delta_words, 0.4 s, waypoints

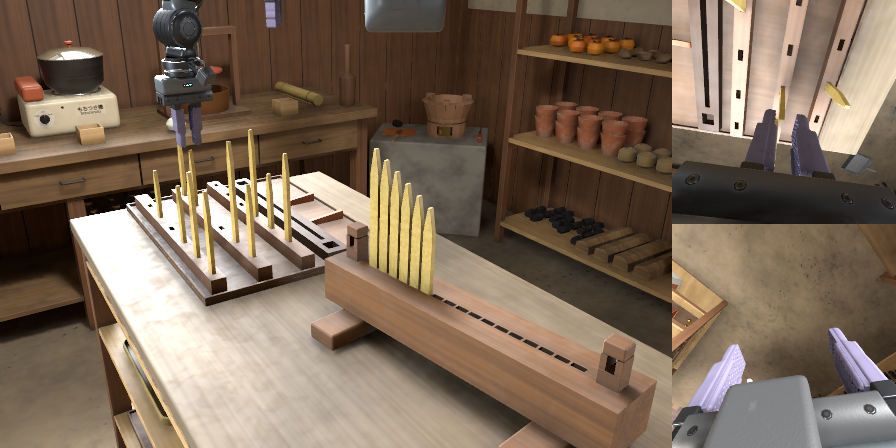R -194 183 2066, 0 100 0, 9 0 100, 94. L -289 322 1199, 0 100 0, -86 0 -52, 20. Base. Camera 1376, 0 39 92, 100 1 0

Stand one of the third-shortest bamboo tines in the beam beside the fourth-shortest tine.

R right 0 L right 2 down 52 away 1 close 7 B500500500
